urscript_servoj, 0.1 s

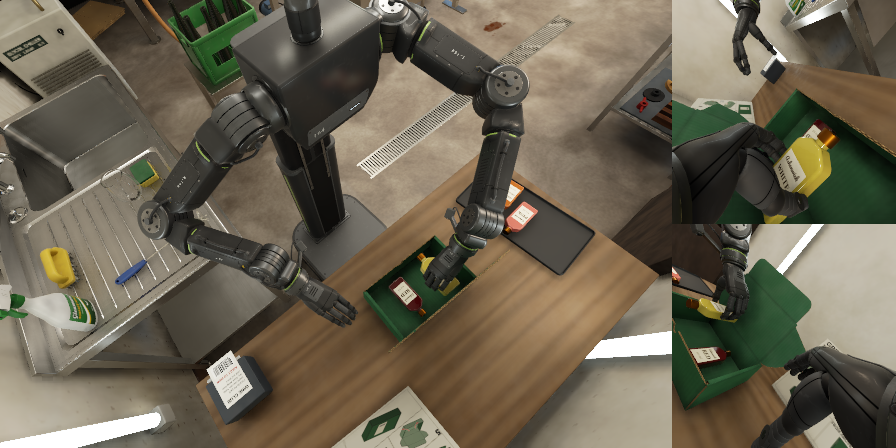R joints -29 57 9 131 38 -37 18, 424 -292 172, 32 11 -94, 89 29 34, 81, tips 13 -11 103, 18 89 104, 4 90 105, -11 90 102, -24 88 86. L joints 77 18 -103 75 106 -38 -52, 533 -39 118, 14 0 -99, 7 100 1, 47, tips 13 -8 104, 18 -67 105, 4 -67 105, -10 -68 102, -23 -63 91. Torso joints 860. Base. Camera 584 -332 945, -38 21 -90, 65 75 -10
servoj([-0.5078, 0.9898, 0.1631, 2.2845, 0.6664, -0.6422, 0.3106]) # right
rq_move(0) # right
set_thumb([0.013, -0.011, 0.103]) # right
set_index([0.018, 0.089, 0.104]) # right
set_middle([0.004, 0.090, 0.105]) # right
set_ring([-0.011, 0.090, 0.102]) # right
set_little([-0.024, 0.088, 0.086]) # right
servoj([1.3501, 0.3177, -1.8040, 1.3078, 1.8519, -0.6599, -0.9092]) # left
rq_move(107) # left
set_thumb([0.013, -0.008, 0.104]) # left
set_index([0.018, -0.067, 0.105]) # left
set_middle([0.004, -0.067, 0.105]) # left
set_ring([-0.010, -0.068, 0.102]) # left
set_little([-0.023, -0.063, 0.091]) # left
set_torso([0.860])
set_base([0.000, 0.000, 0.0000])

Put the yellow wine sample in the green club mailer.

set_thumb([0.012, -0.011, 0.103]) # right
set_index([0.018, 0.088, 0.105]) # right
servoj([1.3088, 0.3034, -1.8012, 1.2652, 1.8523, -0.6467, -0.9485]) # left
rq_move(154) # left
set_thumb([0.014, -0.032, 0.100]) # left
set_index([0.018, -0.054, 0.103]) # left
set_middle([0.003, -0.059, 0.103]) # left
set_ring([-0.011, -0.064, 0.102]) # left
